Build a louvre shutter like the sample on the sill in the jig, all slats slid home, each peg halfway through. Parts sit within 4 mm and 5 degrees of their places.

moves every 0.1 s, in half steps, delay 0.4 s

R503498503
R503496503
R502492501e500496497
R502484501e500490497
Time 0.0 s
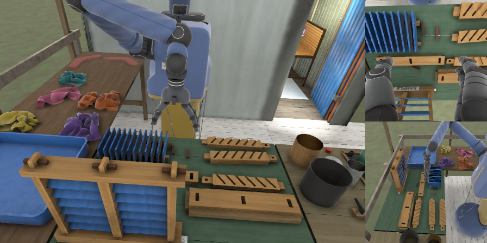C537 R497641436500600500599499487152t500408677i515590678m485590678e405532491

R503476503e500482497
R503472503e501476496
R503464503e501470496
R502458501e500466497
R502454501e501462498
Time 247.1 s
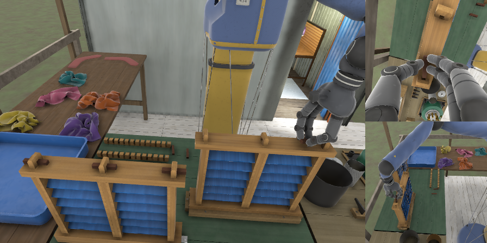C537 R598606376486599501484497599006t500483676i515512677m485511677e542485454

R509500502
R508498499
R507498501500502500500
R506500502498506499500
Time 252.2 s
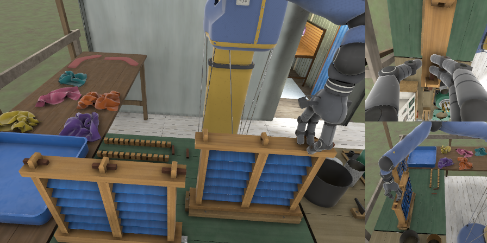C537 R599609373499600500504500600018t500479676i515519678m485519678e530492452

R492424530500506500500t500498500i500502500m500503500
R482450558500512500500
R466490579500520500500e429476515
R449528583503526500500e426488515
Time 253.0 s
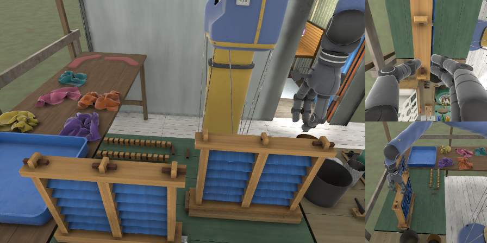C537 R592595384499600499514501599022t500477676i515521678m485522678e516479457

R442564564501532498500e423548513
R442562561501532498500
R439564561501532498500
R441566560501530498500
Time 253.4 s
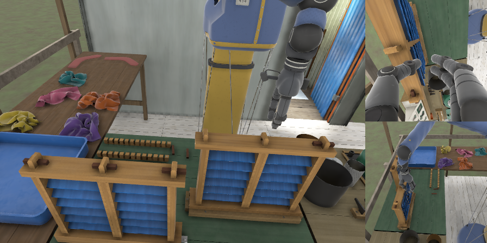C537 R579607399500600500536500593022t500477676i515521678m485522678e497483460

R442568558503530500500
R442568555502532501500
R442568555500532500500e430564529
R440568557500532500500
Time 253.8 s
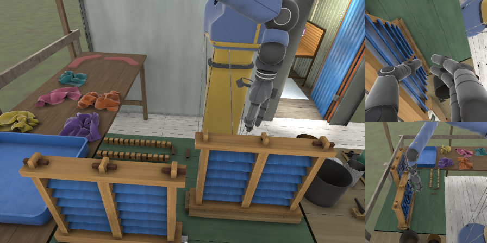C537 R565621412501600500558499582022t500477676i515521678m485522678e480493463

R440568557501532498500
R442568555501532498500
R440570557500530500500
R440570554500530500500e445548537
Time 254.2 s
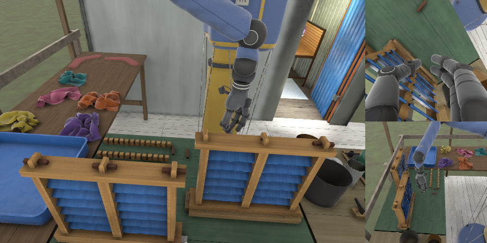C537 R552636424501600500575499566022t500477676i515521678m485522678e465505468

R441568552500532500500e449546541
R441568552500532500500e448550545
R440570554500532500500e447552549
R440570554498530499500e446548554
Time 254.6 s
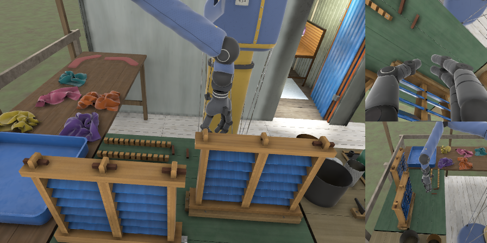C537 R538652435502600501589498546022t500477676i515521678m485522678e451517476

R443570551498530499500e449544553
R451566545500526500500
R463560534500520500500
R476554522500514500500
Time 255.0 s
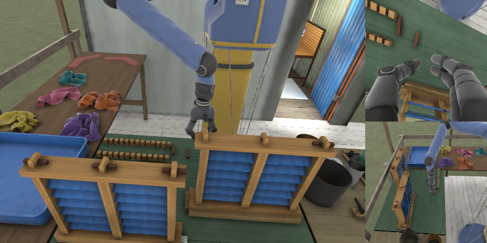C537 R525668446502600501597498523022t500477676i515521678m485522678e440527485

R488546514
R498526506500502500500
R500506503
hold
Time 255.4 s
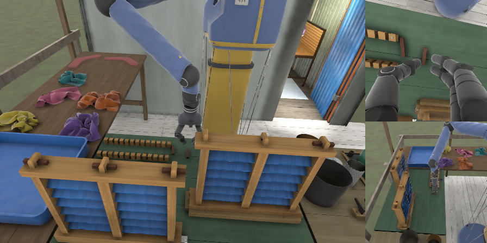C537 R513683455503600500600497504022t500477676i515521678m485522678e432536494

hold
hold
hold
R503496500
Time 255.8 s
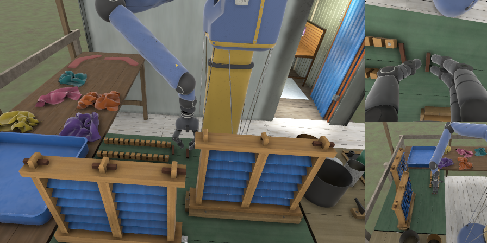C537 R511690457503600501600497500022t500477676i515521678m485522678e431540495

R504494498
hold
hold
R502498501
hold
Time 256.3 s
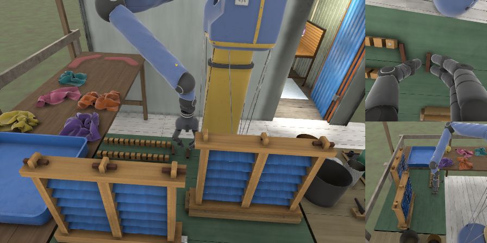C537 R511690457503600500600497500022t500477676i515521678m485522678e431540495

R505506504498502499500
R510520506e505512497
R510530506497502500500
R507530504
R503526503
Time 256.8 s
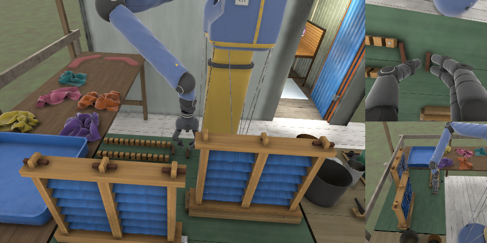C537 R512690456503600500600497500022t500477676i515521678m485522678e431540495

R500520500
R502512501500500500500
R503506503
Rt500503501i500495500m500496501
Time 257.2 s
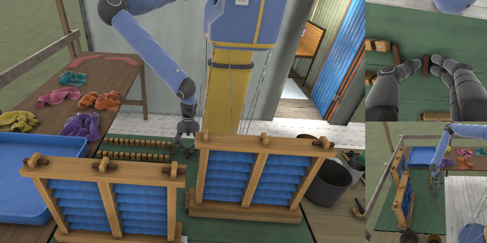C537 R513696457503600499600497499022t500477676i515521678m485522678e433544494

hold
Ri500495500m500496500
Rt500504500i500495500m500494500
Rt500505500i500495500m500494500
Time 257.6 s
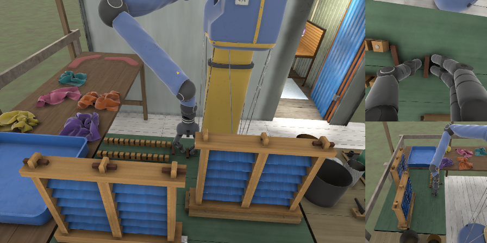C537 R513698457503600499600497499022t500477676i515521678m485522678e434545494

Ri500495500
Ri500495500m500494500
Rt500505500i500495500m500494500
Rt500501500i500495500m500494500
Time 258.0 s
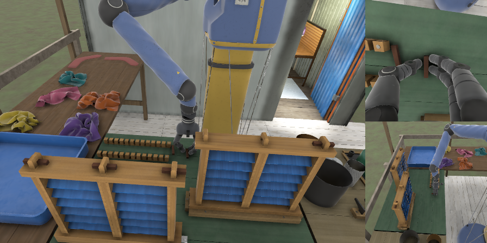C537 R512698457502600499600498499015t500479676i515515678m485517678e434545494

Rt500506498i500497498m500497498
Rt500514494i500491495m500491495
Rt500523490i500486493m500486492
R506500502t500524489i500486493m500485492
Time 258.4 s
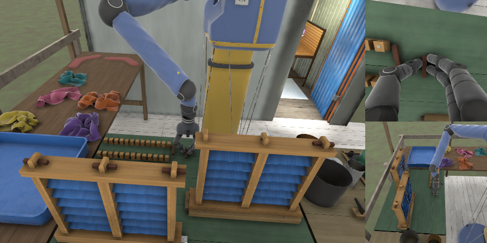C537 R512698457502600499600498499009t500479677i515511679m485511679e434545493

R506488502t500523490m500486493
R503468503
R503446503i500485493e484468510
R507424501500494500500e490456502
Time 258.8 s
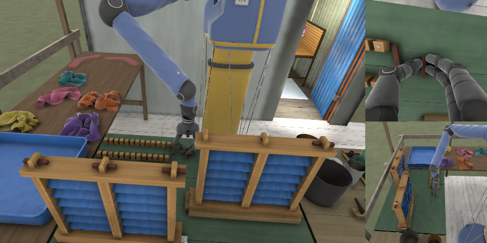C537 R512698457502600499600498499006t500480676i515509677m485509677e434545493

R514404496502484501500e491442498
R520394489503476503500e502438489
R526394483503470503500e510438482
R530398478505464504500e521436473
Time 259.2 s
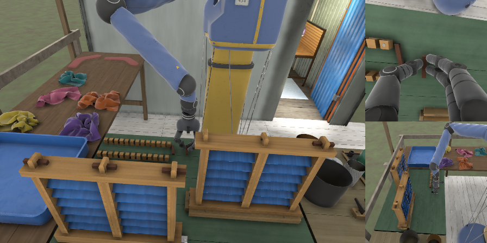C537 R513690457503600499600497500006t500481676i515509677m485510677e432542495

R532402475505462504500e526438470
R532404469505462504500e528440471
R530410468505462504500e530440471
R531412464505462504500
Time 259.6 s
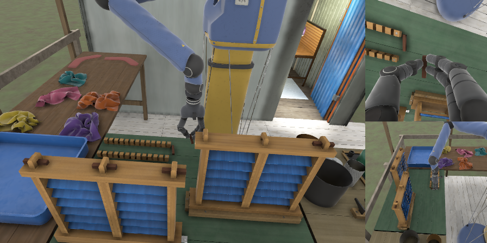C537 R517669454502600500598498519005t500482676i515509677m485510677e432529493

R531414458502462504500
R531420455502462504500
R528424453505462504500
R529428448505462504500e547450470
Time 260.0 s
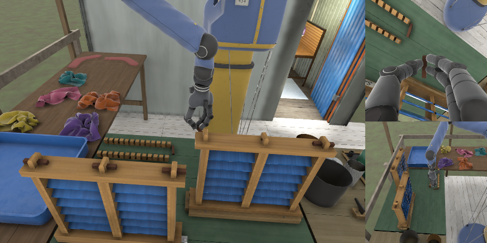C537 R523649448500600503589499546005t500482676i515509677m485510677e438515487

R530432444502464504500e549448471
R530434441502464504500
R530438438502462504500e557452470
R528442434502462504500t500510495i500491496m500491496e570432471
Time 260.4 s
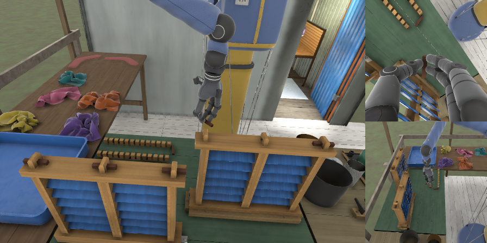C537 R529632437496600504572500569005t500482676i515509677m485510677e446504481

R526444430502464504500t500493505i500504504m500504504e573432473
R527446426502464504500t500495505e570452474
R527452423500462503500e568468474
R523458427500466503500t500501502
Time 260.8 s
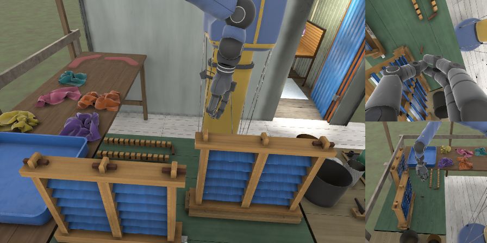C537 R535619424493600504549500587000t500493672i515502674m485503674e458492475

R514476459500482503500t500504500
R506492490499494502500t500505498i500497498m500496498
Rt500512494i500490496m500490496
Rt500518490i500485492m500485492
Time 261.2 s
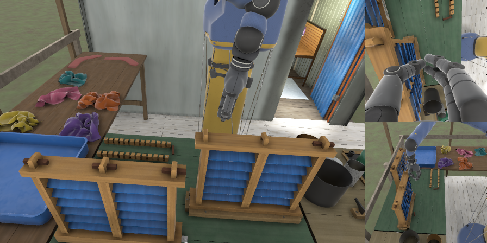C537 R541608407490599503523499597000t500487676i515506678m485506678e474479470

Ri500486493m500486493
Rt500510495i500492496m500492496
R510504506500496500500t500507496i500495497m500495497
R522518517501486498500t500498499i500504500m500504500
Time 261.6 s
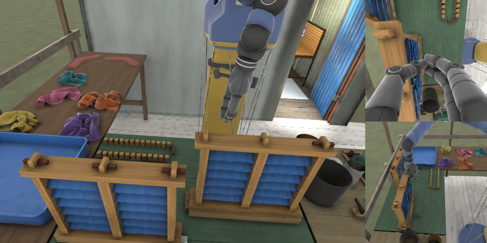C537 R542607404489599503518499598000t500492675i515504677m485504677e478478468

R535536527501476498500t500488501i500514501m500515501
R545552534501468498500t500483502i500515501m500515501
R554562536503464497500i500516502m500516502
R556568533503464497500t500492501
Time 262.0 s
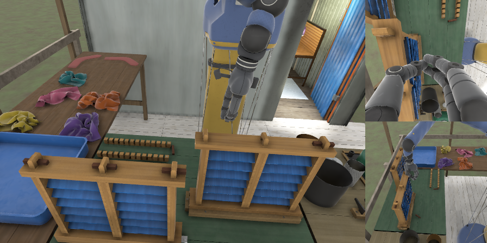C537 R543608404489599503516499599000t500493674i515503676m485503676e479478468

R557570528501462496500m500505501e531538476
R556574524502462494500t500501500i500501500m500501500e534540476
R552576519502462494500
R552582516501462496500
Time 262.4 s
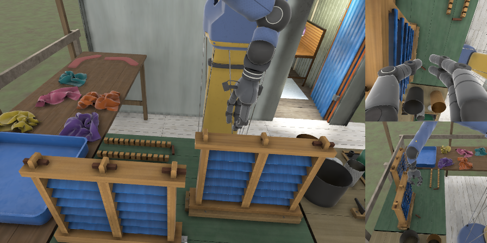C537 R553620411490599502491497600019t500477676i515519678m485519678e482483465

R552584510501464496500
R554590507501462496500
R552592500501462496500e555560476
R554592496501464496500e547576480
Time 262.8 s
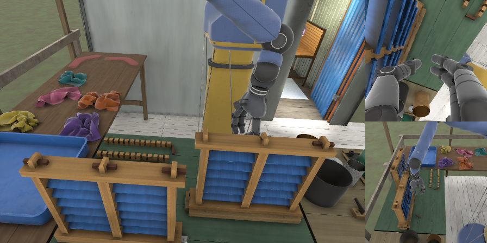C537 R564637416492600501463496593022t500477676i515521678m485521678e491491459

R550594491501464496500e538596483
R546596487501466496500e541596486
R540592484500470497500
R534580482498476496500e536580495
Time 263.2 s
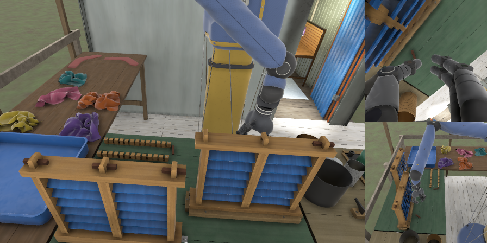C537 R575658416494600502438495579022t500477676i515521678m485521678e502504454

R524568481497484497500e521580500
R510554482498492499500e517564502
R505538485498496499500e514544502
hold
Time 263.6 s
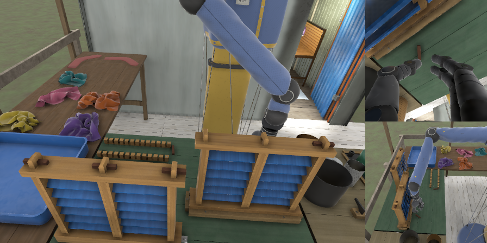C537 R585678413496600503421495561021t500477676i515521678m485521678e513522451

R503502500
hold
hold
hold
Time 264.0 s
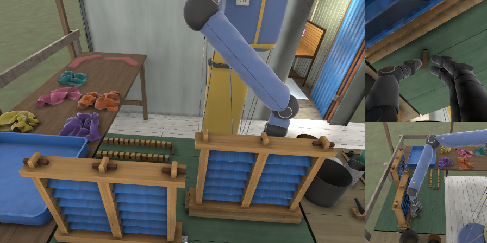C537 R587689409497600503417496556022t500477676i515521678m485521678e517535451

hold
R500498503
hold
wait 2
R500512494
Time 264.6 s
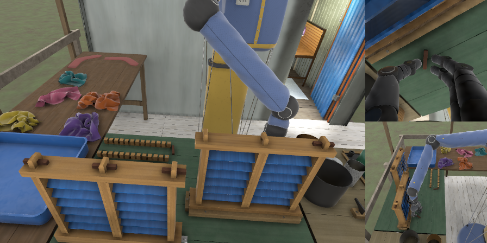C537 R587689409497600502417497556022t500477676i515521678m485521678e517535451

R498526487502502501500
R499534492
R498540496
R498534496
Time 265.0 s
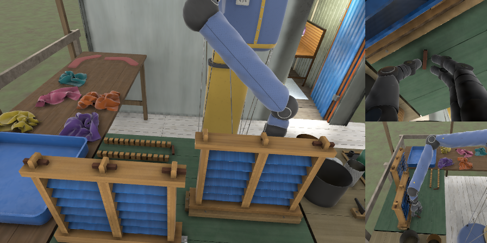C537 R587690409497600502417497556021t500477676i515521678m485521678e517535451

R500518500503500500500
R502504504
Rt500501501i500496500m500496500
Rt500502501i500495500
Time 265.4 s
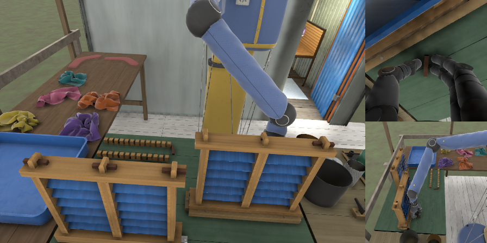C537 R586697407497600501418496557021t500477676i515521678m485521678e520541451

Rm500496500
Rt500503501i500495500m500496500
Rt500504500i500495500m500496500
Ri500495500m500496500
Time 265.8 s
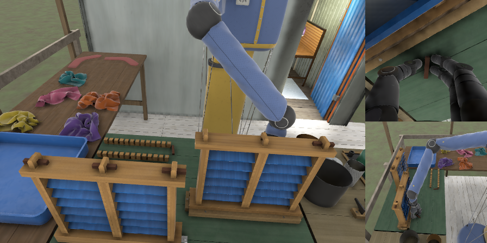C537 R587698407497600502418497557019t500479676i515520678m485520678e520542452

R498506506t500505500i500495500m500495500
Ri500495500m500495500
Rt500501500i500499500m500499500
Rt500508496i500494497m500495497
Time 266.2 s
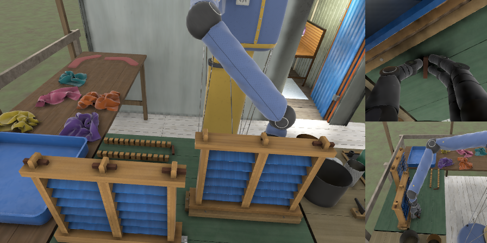C537 R587698406498600501418497557012t500480677i515514678m485515678e520542452

Rt500516492i500488494m500489494
Rt500523489i500484492m500485493
R498502506
R498492506t500521491
R499480507
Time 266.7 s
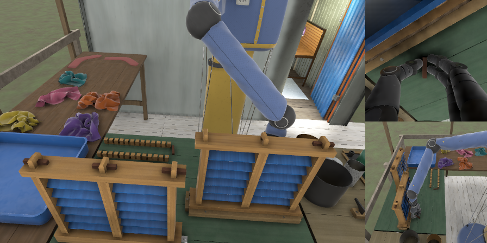C537 R587698407498600501418497557009t500480677i515511678m485513678e520542452

R501460511
R500442521
R494422529500506503500
R487404531500512503500
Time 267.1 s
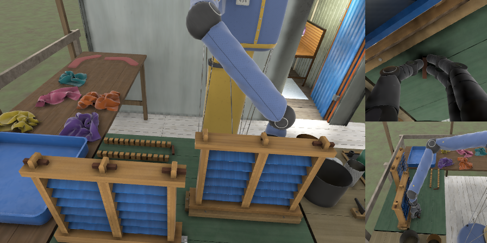C537 R586698407497600502418497557006t500483675i515510677m485512677e520542452

R475400529500518503500e455436503
R468400522499522504500
R464400517499526504500
R462400517499528504500
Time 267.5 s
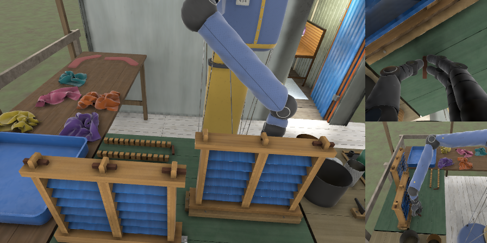C537 R586687411497600501419496559006t500483675i515510677m485512677e514533451

R461400514500526506500e456438515
R461400511500526506500e463434515
R464398505500526506500
R462396501500528506500
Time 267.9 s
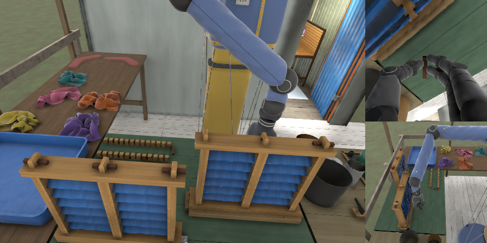C537 R579665415495600500429496571006t500483675i515510677m485512677e502519453

R460400494499528504500
R461400487499526504500
R462404480500526506500e484440518
R462404470499526507500e506416518
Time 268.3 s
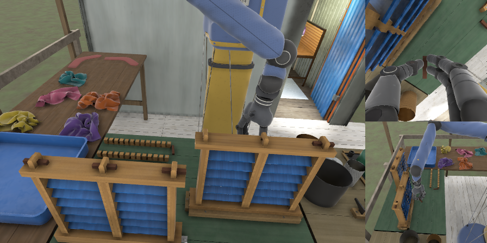C537 R570644417492600500444496583006t500483675i515510677m485512677e492504457

R463408457498524506500e513420516
R466414444499522504500
R469428431499518504500
R473444418499514504500
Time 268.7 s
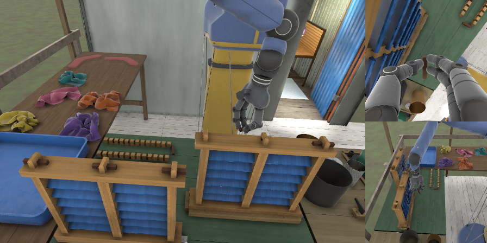C537 R561623414490599500462496593006t500483675i515510677m485512677e485492461

R479460408499510504500
R488474407499506502500e557504480
R499494425499504502500
R509510447
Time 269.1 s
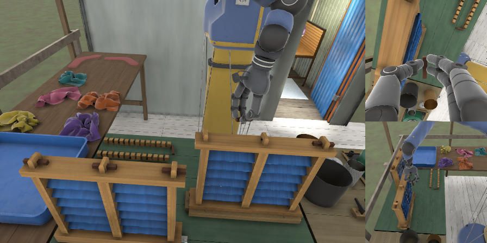C537 R553605402487599501478496597006t500483675i515510677m485512677e487478464

R515524471
R515530489
R510520498
R504504501497500500500
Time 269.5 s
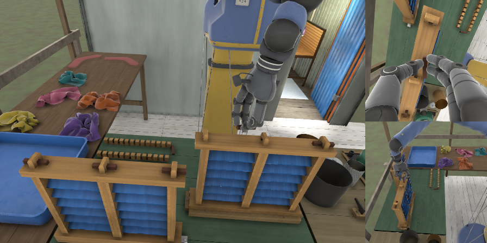C537 R549600383486599503484495599006t500483675i515510677m485512677e497478461

hold
hold
R503498503
hold
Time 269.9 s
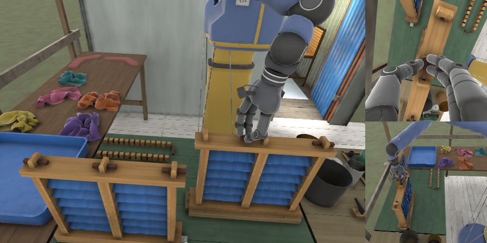C537 R552606378485599502484495599006t500483675i515510677m485512677e502483458

R505502504500502500500
R509506508500504500500
R512508510498506499500
R512506508497506500500
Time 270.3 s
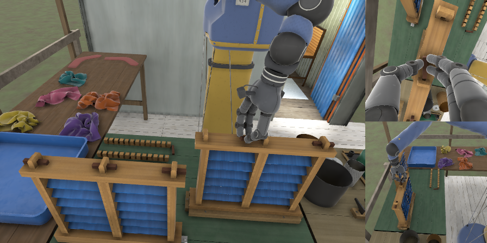C537 R552606378486599501484496599006t500483675i515510677m485512677e502483458

R510502506
R513502506500502500500t500511495m500490496
R511502502i500493497
R508502499
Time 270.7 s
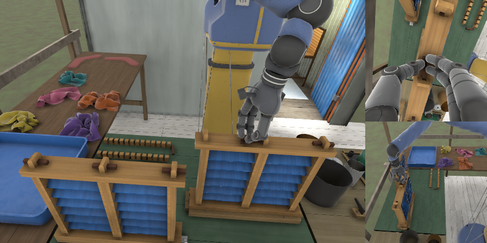C537 R553607379486599501488497599000t500491672i515503674m485506675e502484458

R507504501500502500500
R505504504500506500500
R503504505501512498500
R503504508501516498500
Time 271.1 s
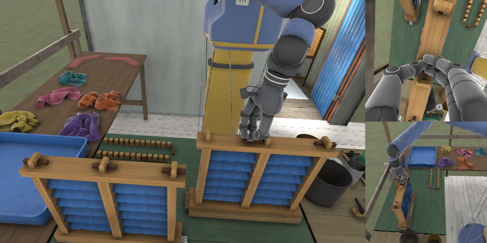C537 R555607379486599501489498599000t500491673i515502674m485506675e503484458

R506504511500518497500
R508506512500520494500
R509506511501518493500
R512508510501512490500
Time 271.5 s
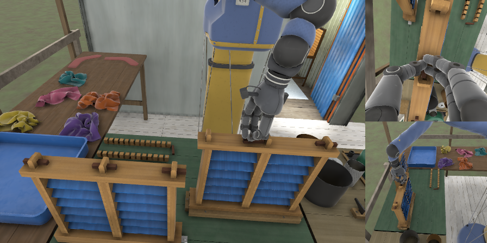C537 R555607379487599502495497600000t500491673i515502674m485506675e503485458

R512508508501506493500
hold
R509508505501500498500
hold
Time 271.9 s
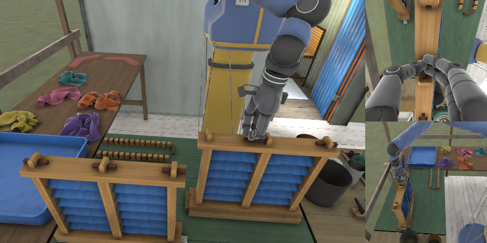C537 R557607381492600503508497600000t500491673i515502674m485506675e499487458

hold
hold
R496506505502500501500
R488506505500500503500
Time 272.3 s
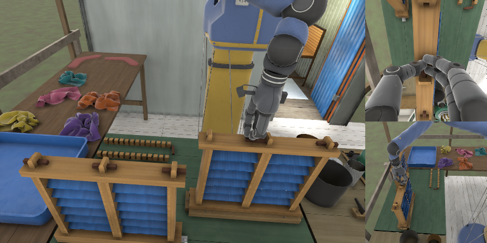C537 R557607381495600503510497599000t500491673i515502674m485506675e497488458

R485504505500498503500
R486502504502494504500m500491496
R489498501502484507500
R491494498499476510500
R494490498499474510500
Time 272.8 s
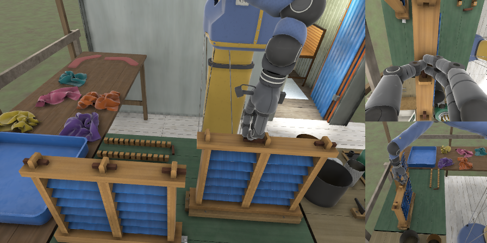C537 R555607381494600503510497599000t500491673i515502674m485506675e496488459

R496488499499478507500
R497490500499488504500e520490496
hold
hold
